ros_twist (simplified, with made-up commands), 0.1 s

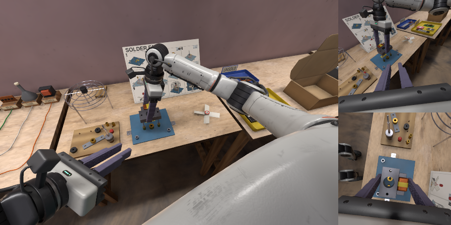R 550 -165 107, 6 23 -97, 97 -25 0, 86. L 365 -15 198, 44 -69 -58, -84 -54 0, 24. Base. Head -30 48. Camera 139 -40 566, 58 -33 -74, -50 -87 0

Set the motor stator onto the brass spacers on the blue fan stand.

right_twist: {linear: {x: -0.008, y: 0.001, z: -0.039}, angular: {x: 0.00, y: 0.00, z: 0.00}}
right_gripper: {position: 0.069}
left_twist: {linear: {x: 0.000, y: 0.000, z: 0.000}, angular: {x: 0.00, y: 0.00, z: 0.00}}
left_gripper: {position: 0.024}
cmd_vel: {linear: {x: 0.000, y: 0.000}, angular: {z: 0.00}}
head: {pan: 0.00, tilt: 0.00}
